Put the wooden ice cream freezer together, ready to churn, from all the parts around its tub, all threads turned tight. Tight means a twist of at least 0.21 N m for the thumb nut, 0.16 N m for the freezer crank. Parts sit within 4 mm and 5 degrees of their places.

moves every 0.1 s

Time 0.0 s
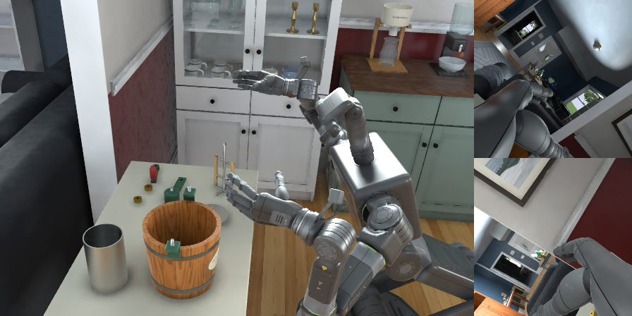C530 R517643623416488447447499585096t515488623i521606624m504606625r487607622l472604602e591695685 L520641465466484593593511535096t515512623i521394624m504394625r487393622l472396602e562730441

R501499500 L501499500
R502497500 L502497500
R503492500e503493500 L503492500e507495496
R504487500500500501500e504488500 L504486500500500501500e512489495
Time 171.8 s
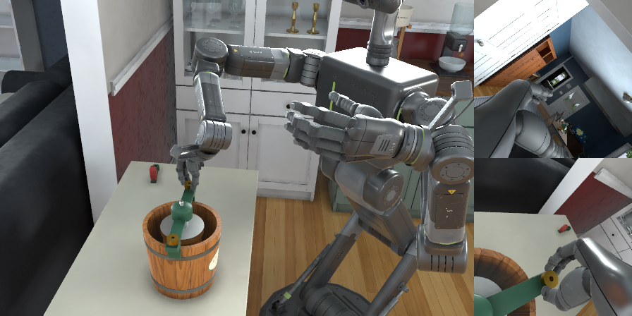C530 R477684522500600500442500581022t514528624i524564626m507566626r490543556l478542551e489609575 L539575416426484566565511575096t515512623i521394624m504394625r487393622l472396602e614656428

R501499501500500500500t502506499i499497499
hold
Rt501505499m499495498
Rt500502500i500499500m500498500
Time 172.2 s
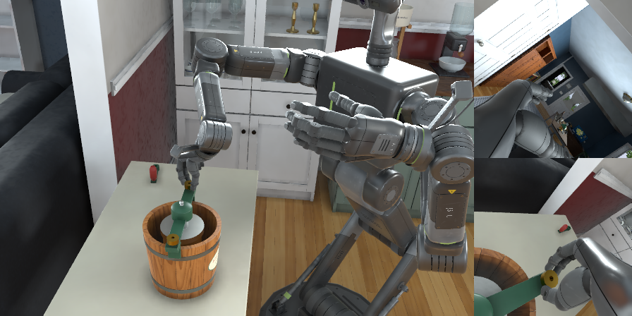C530 R477684522500600500442499581022t515528624i524565625m506566626r490543556l478542551e489609575 L539575416426484566565511575096t515512623i521394624m504394625r487393622l472396602e614656428

R500500501500498500500t500499500i500500499m500501500
R500500501500489500500t500499500i500501500
R501500502500478500500t500498500i500502500m500502500e499492512
R501499502499464500500t500497500i500502500m500502500
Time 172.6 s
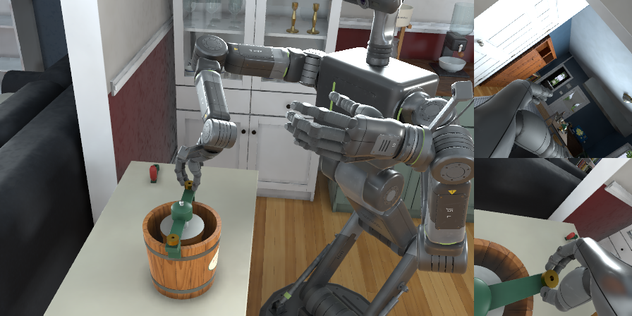C530 R478684522500600500426499567026t515526624i524567625m506568626r490543556l478542551e488608576 L539575415426484566565511575096t515512623i521394624m504394625r487393622l472396602e614656428

R500499502499454500500t500495500i500505500m500506500r500500501l500500501
R500499503500448500500i500505500m500505499r500499502l500498504e499489537
R500499503500446500500r500498506l500499503
R501498502500447500500i499502500r500499504l501498505e503492546
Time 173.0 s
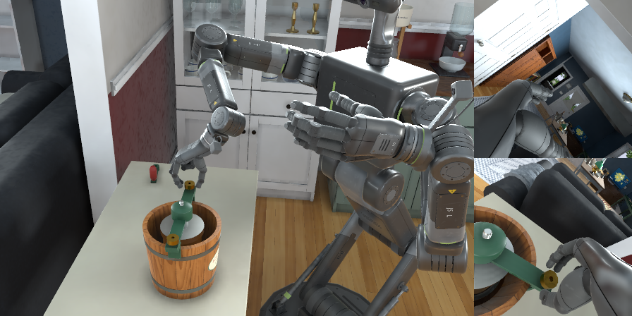C530 R477684523500600500400500501036t515521624i524572625m506573625r490541561l478540554e487604591 L539575416426484566565511575096t515512623i521394624m504394625r487393622l472396602e614656428

R501499502500447500500l501500503
R500499502500446500500r500500502l500500503e507500550
R500499502500447500500l500500502
R499498502499453500500r500500502e509496533
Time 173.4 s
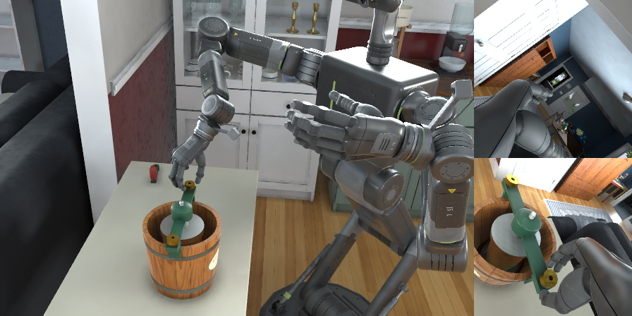C530 R478684523499600501426500433036t515521624i523572625m507573625r490541563l478540558e489603610 L539574416426484566565511575096t515512623i521394624m504394625r487393622l472396602e614656428

R500500501499458499500r500500502l501500501
R499499501499462499500r500500502l501500501e507482507
R499499500500467500500
R499497500499473501500r500499501e502491498
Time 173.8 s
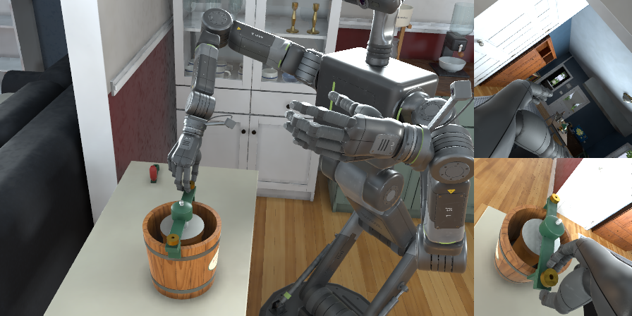C530 R477684523500600501467501406036t515521624i523572625m507573625r490541565l479540559e492598614 L538575416426484566565511575096t515512623i521394624m504394625r487393622l472396602e614657428

R500498500499476500500e499511507
R500499501500476500500e497527513
R500500502500472500500e495540510
R500499502500468500500e495543507
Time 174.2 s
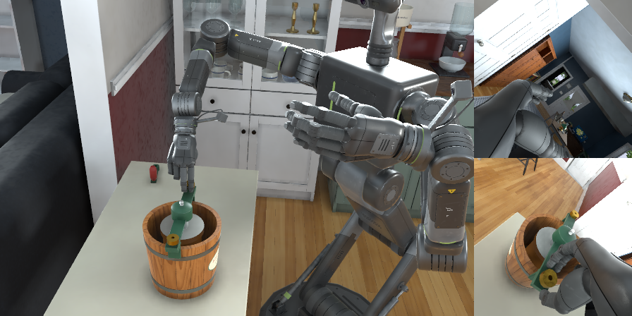C530 R477684523500600501503501400036t515521624i523572625m507573625r490540566l479540559e491606617 L539575416426484566565511575096t515512623i521394624m504394625r487393622l472396602e614656428

R500499501500465500500e495542499 Le499501500
R501499501500459500500e494537488
R501499500500452500500
R501499500499448500500
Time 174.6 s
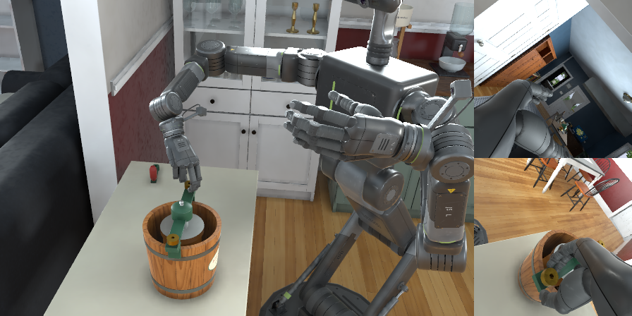C530 R477684523500600501559501419036t515521624i523572625m507573625r490540566l479540559e488621612 L538575416426484566565511575096t515512623i521394624m504394625r487393622l472396602e614656428

R501499499499446500500
R501499500500445500500e493503448
R501499500500446501500
R500498500500453501500e498495452
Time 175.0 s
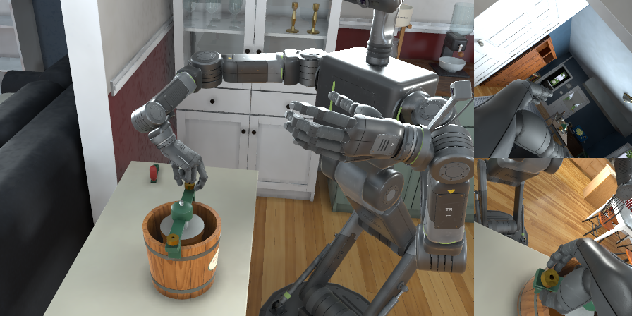C530 R477684523500600499598499481036t515521624i523572625m507573625r490540566l479540559e486624593 L538575416426484566565511575096t515512623i521394624m504394625r487393622l472396602e614656428

R501498500501462501500
R500498501501476501500
hold
hold
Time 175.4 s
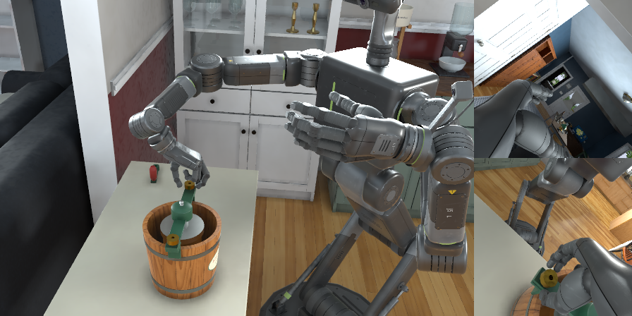C530 R477684522500600500600500509036t515521624i523572625m506573625r490540566l479540559e486623583 L539575416426484566565511575096t515512623i521394624m504394625r487393622l472396602e614657428

hold
R500499501500500500500
hold
hold
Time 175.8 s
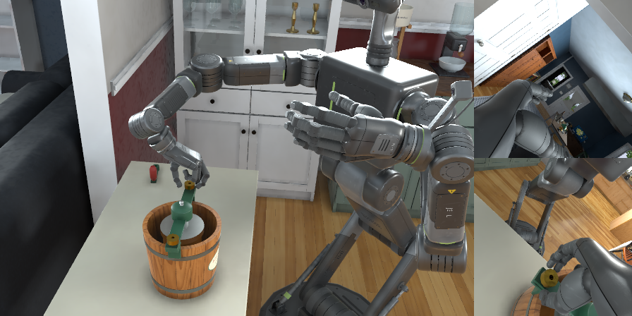C530 R477684522500600500600500510036t515521624i523572625m506573625r490540566l479540559e487623583 L539575416426484566565511575096t515512623i521394624m504394625r487393622l472396602e614657428

Rt500504500i500496500m500496500
R501499502t500510500i500491500m500491500
R501499502500501501500t500503500i500499500m500499500
Rt500507498i500497499m500497499r500500499l500500499
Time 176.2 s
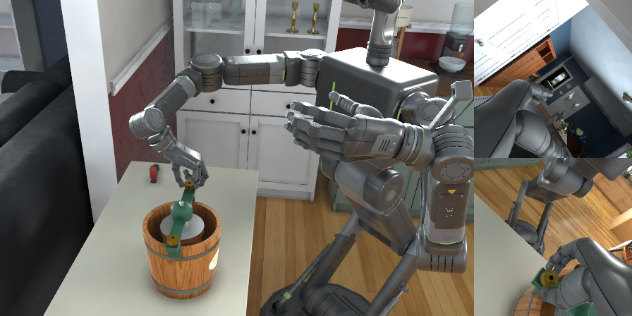C530 R477684523499600500600501509027t515527624i524568625m507569625r490540566l479540559e486623583 L539575416426484566565511575096t515512623i521394624m504394625r487393622l472396602e614657428

R500499501500501500500t501510497i499496498m500496498r500500497l500500497
R501500501500502500500t501511498i499494499m500494499
R501499501500512500500r500500497l501500498e499497508
R501499502500524500500r500500497l501501498
